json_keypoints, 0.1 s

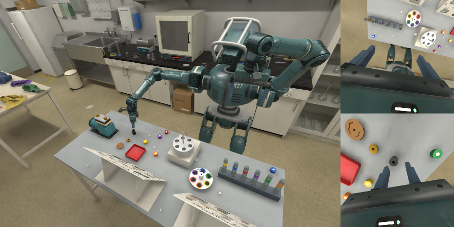R 360 -618 91, 11 -13 -98, -70 -72 2, 42. L 396 129 552, 0 0 -100, 0 -100 0, 110. Base. Camera 1017 163 943, -66 -42 -63, -49 87 -8
{"right": {"points": [346.6, -602.2, 208.8, 381.5, -596.0, 90.1, 338.5, -640.1, 91.1]}, "left": {"points": [395.9, 129.1, 671.6, 396.2, 64.0, 551.6, 396.1, 194.0, 551.6]}, "base": [0.0, 0.0, 0.000]}

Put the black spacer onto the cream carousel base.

{"right": {"points": [346.9, -601.5, 208.1, 382.5, -595.2, 89.6, 339.5, -639.3, 90.3]}, "left": {"points": [395.9, 129.3, 671.4, 396.2, 64.2, 551.4, 396.1, 194.2, 551.4]}, "base": [-0.2, -0.1, 0.000]}
